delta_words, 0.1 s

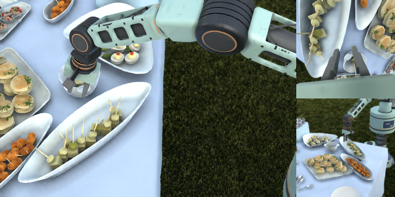R -179 986 992, -22 97 8, -95 -23 18, 30. Camera 1866, 2 71 70, 100 -2 0

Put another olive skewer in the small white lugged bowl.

R left 1 up 12 near 59 tipnear 9 ccw 6 tipright 5
